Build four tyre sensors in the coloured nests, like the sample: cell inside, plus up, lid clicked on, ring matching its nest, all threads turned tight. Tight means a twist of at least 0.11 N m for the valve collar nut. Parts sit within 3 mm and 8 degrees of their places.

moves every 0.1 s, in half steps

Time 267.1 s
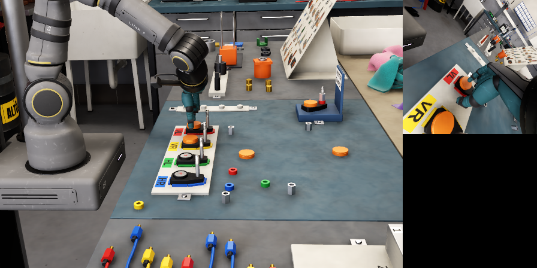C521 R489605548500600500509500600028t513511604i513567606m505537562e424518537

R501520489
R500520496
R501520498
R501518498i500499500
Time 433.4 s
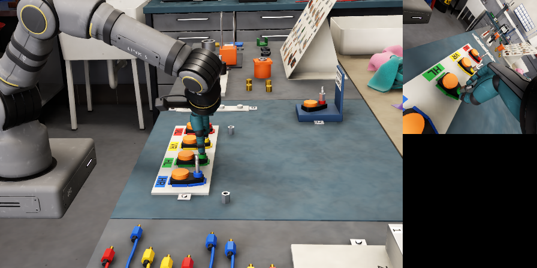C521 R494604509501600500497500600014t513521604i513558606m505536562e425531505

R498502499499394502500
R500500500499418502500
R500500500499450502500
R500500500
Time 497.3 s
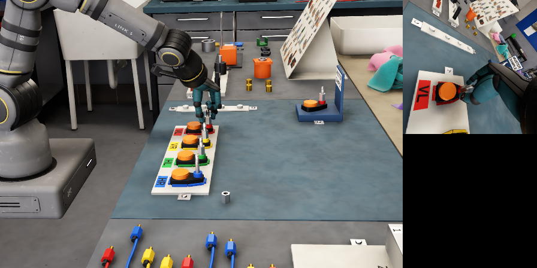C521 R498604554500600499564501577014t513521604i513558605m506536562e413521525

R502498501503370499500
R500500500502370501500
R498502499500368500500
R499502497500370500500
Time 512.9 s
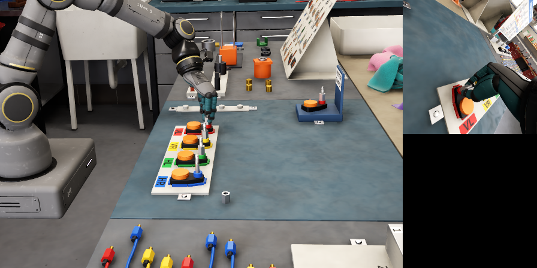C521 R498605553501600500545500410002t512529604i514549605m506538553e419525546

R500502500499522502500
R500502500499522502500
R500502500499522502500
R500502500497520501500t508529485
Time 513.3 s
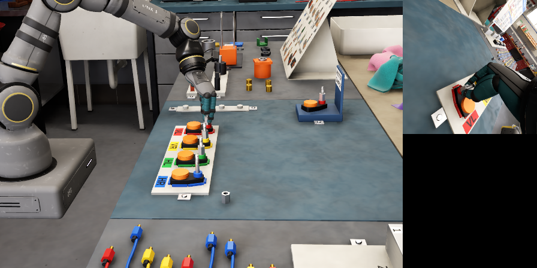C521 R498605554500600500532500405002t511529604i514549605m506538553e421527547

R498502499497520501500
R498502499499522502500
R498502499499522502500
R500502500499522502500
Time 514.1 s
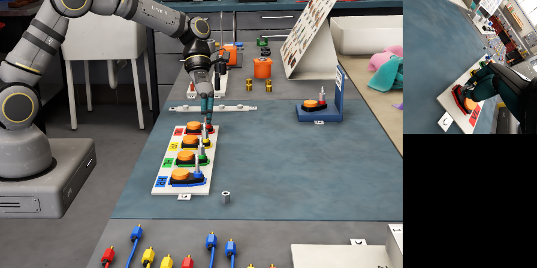C521 R498605554501600500507500400002t511529604i514549605m506538553e426530550

R500502500499514502500
R500502500499512502500
R500502500499510502500
R500502500499510502500
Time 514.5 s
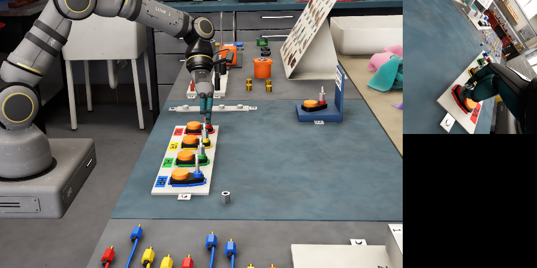C521 R498605554500600500500500400002t511529604i514549605m506538553e427532551

R500502500500510500500
R500502500500512500500
R500502500499510502500
R500502500499510502500
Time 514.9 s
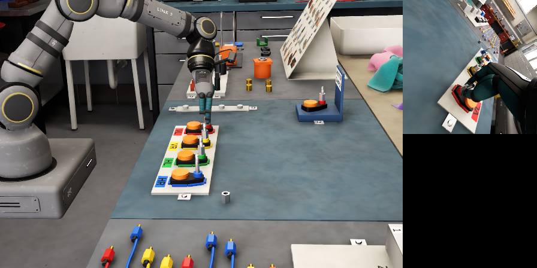C521 R498605554501600500493500400002t511529604i514549605m506538553e428532551

R500502500499510502500
R498502499500512500500
R500502500499510502500
R500502500499510502500t511529485i506472485
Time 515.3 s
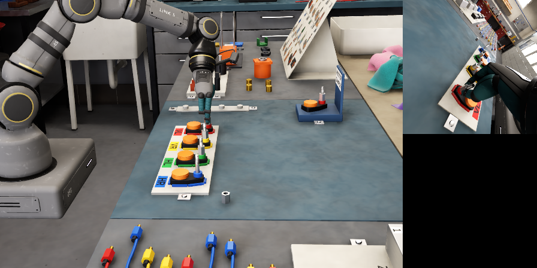C521 R498605554501600500487500401002t511529604i514549605m506538553e429533552

R500502500499510502500
R500502500500510500500
R498502499502510501500
R500502500501512503500
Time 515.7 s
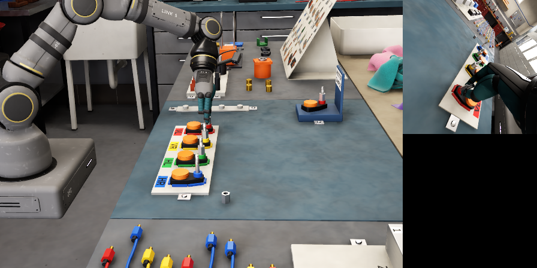C521 R498605554501600500481500402002t512529604i513549605m506538553e430534552

R500502500499512502500
R500502500499510502500
R500502500499510502500
R500502500499510502500
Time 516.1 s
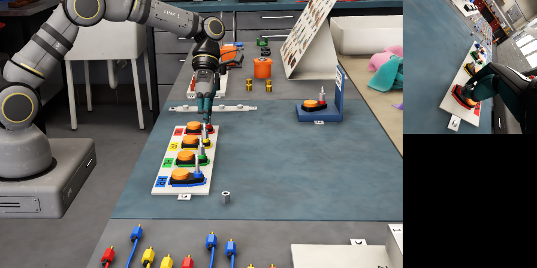C521 R498605553501600500475500403002t512529604i513549605m506538553e432536552

R500502500500510500500
R500502500500510500500
R500502500500512500500
R500502500499512502500
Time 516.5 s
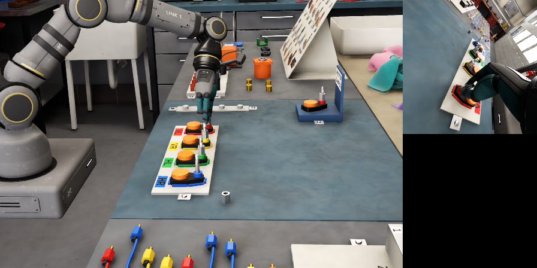C521 R498605553501600500469500405002t512529604i513549605m506538553e432537553

R499502502501512503500
R500502500501510503500
R500502500499510502500
hold
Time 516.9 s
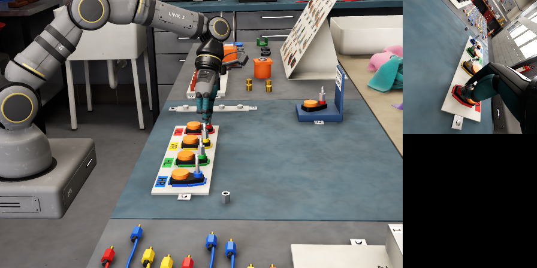C521 R498605553500600500463500407002t512529604i513549605m506538553e434538553

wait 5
Rt511530485
hold
hold
Rt507516494i503485494
Rt500500499i500499500
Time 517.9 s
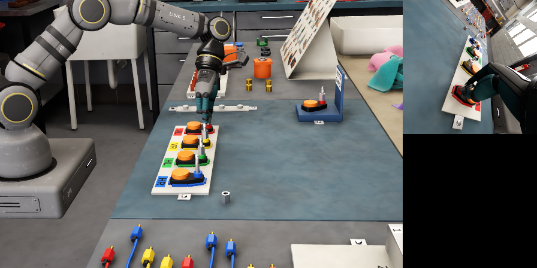C521 R498605554500600500462500408003t512529604i514550605m506538553e434538553

Rt500499500i500501500
Rt500499500i499501500
Rt501498500i499502499
Rt501498500i499502500
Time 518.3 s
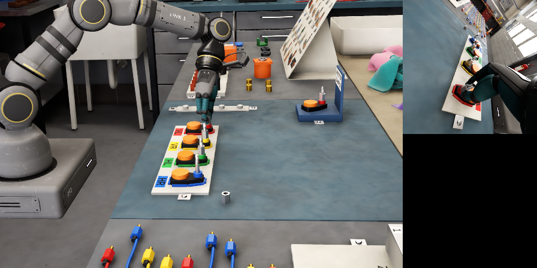C521 R498605554500600499462499408007t512526604i513552605m506538553e434538553

Rt501493500i499507500m500499503
Rt501495500m500500504
Ri500504500m500499506
Ri500501500m499501503
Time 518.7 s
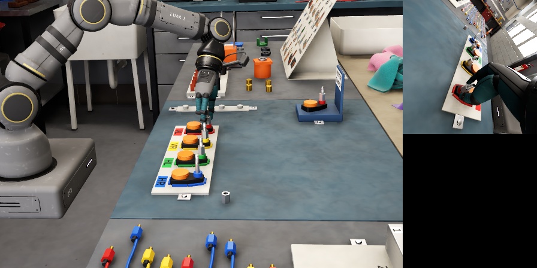C521 R498605554500600499462499408014t513521604i512558606m506537558e434538553

Rm499498504
Ri500499500m500499503
Rm500499503
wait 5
R498498499
hold
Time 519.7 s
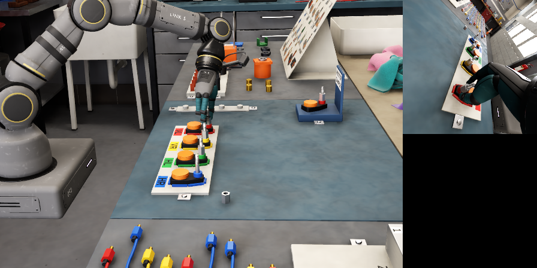C521 R498605554500600499462499408014t513521604i513558606m505536562e434538553

hold
R501498498
R501494498
R501480498
R501462498
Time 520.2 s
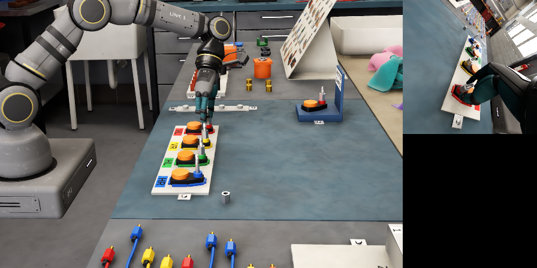C521 R498604554500600499462499408014t513521604i513558606m505536562e434538553

R501450498
R499448497
R499464497
R499480497
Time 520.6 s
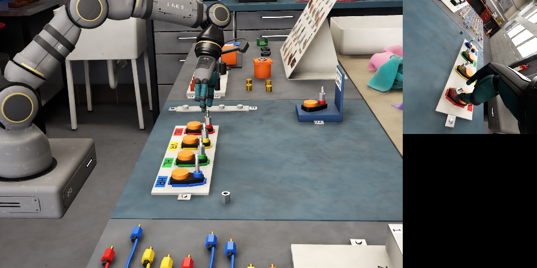C521 R498596554500600499462499408014t513521604i513558606m505536562e433537552

hold
hold
hold
R508490488502490501500i500501500
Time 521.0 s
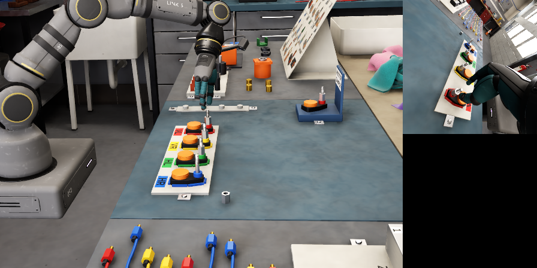C521 R498595554500600499462499408014t513521604i513558606m505536562e433537552

R519482474502478501500
R540482441501450498500
R561490412501426498500
R575496387500404500500
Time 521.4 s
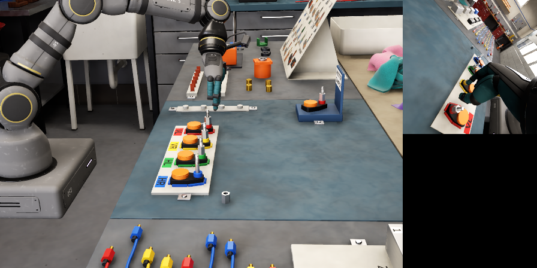C521 R505593544500600500492500400014t513521604i513559606m505536562e431533549

R583498376500392500500
R581498370498384499500
R574498367499382497500
R556498367499380497500
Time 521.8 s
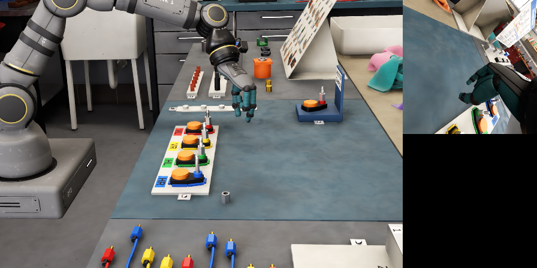C521 R519593522498600500556501417014t513521604i513559606m505536562e427528538

R539498370502382496500
R518496375502386496500
R501496383500394496500
R486496387500398496500
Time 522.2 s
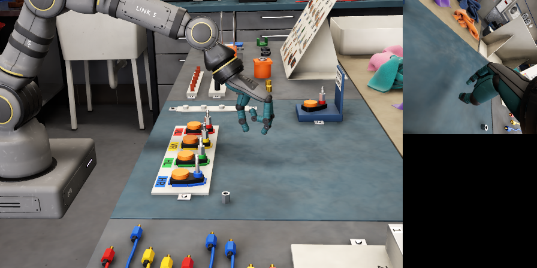C521 R521593502498600500595502469014t513521604i513559606m505536562e423525523

R469496389500398496500
R457494388502396496500
R444494386503390495500
R436500384504386495500
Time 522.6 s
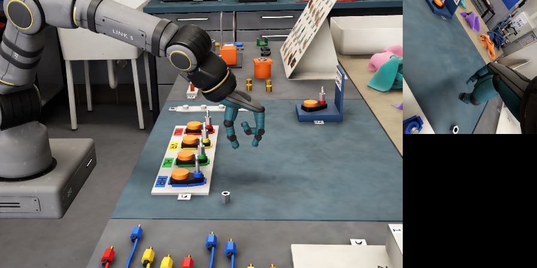C521 R514593483499600499595502530014t513521604i513559606m505536562e420529504

R434518390504390497500
R442536405504408497500
R461552439503438499500
R480550468502466501500
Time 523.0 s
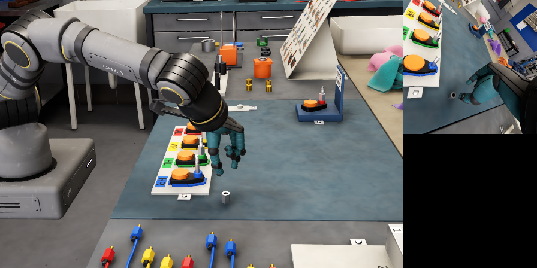C521 R505599468501600500569500572014t513521604i513559606m505536562e422542488

R492534489
hold
R498504499500500500500
R500500500
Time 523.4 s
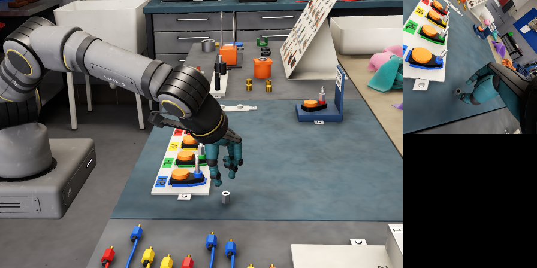C521 R504602468500600500567500574014t513521604i513559606m505536562e423544486

hold
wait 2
R500520500
R502538501
R502548501
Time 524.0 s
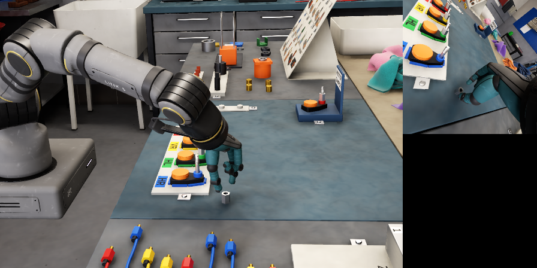C521 R504606468500600500567500574014t513521604i513559606m505536562e423545486

R500542500
R500528500
R500514500
hold
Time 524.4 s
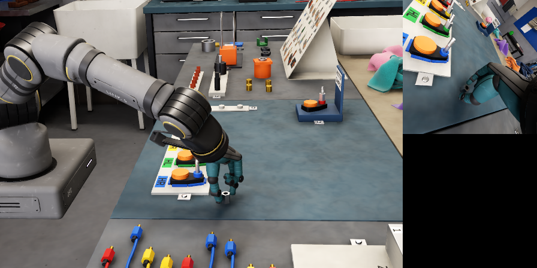C521 R504611468500600500567500574014t513521604i513559606m505536562e424547485

hold
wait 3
Rt500504501i500494500
hold
Rt500505500i500493500
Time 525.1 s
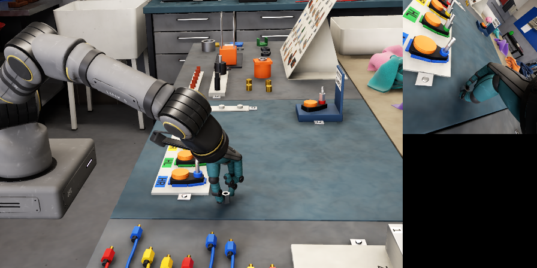C521 R505611468500600500567500574009t513524605i513554606m505536562e424547485

Rt500506500i501493500
Rt500506500i501493500
Rt500505500i501493500
Rt500506498i501493497
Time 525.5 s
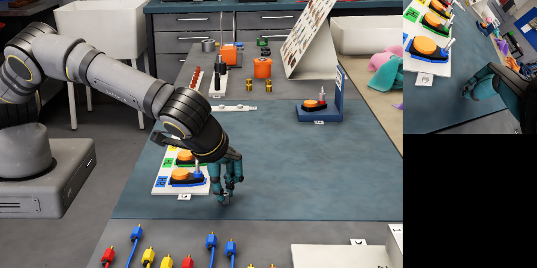C521 R505611468500600500567500574004t513527606i513550607m505536562e424547485

Rt501512495i502487494m500500498
Rt502517493i503483492m500500497
Ri503484493
R500486500t502518494m500500497
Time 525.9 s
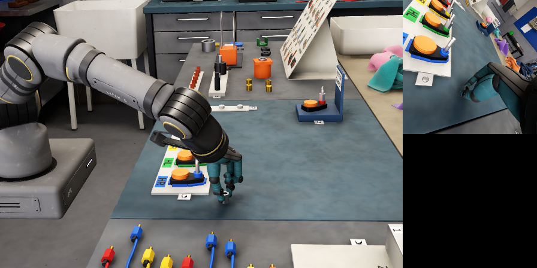C521 R505611468500600500567500574002t513527604i513548605m505536559e424547485

R500464500t502517494
R496432507500490500500m500500497
R489398519500472500500
R477396538500444500500
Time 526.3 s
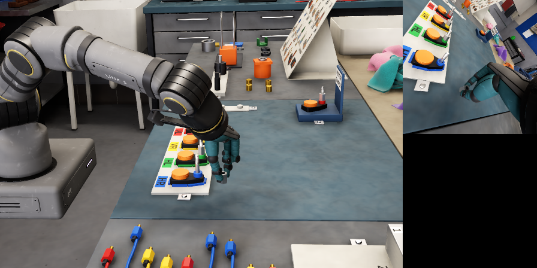C521 R503598470500600500560500580003t513527604i513548605m505537556e423545486

R464418556500414500500m500500498
R454454571500392500500
R449480577499380502500
R454498571501390503500m500501498
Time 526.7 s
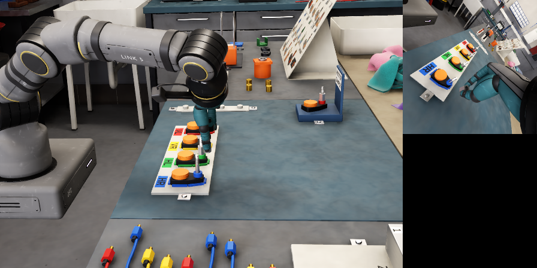C521 R496590481501600499502501600003t513527604i513548605m505537555e427545489

R465514554501416503500
R477520533501446503500
hold
R495506506
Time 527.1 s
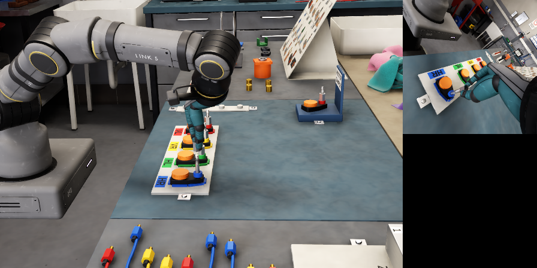C521 R492593487500600500472500596003t513527604i513548605m505538553e430545491

hold
hold
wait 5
R500508500
R500514500
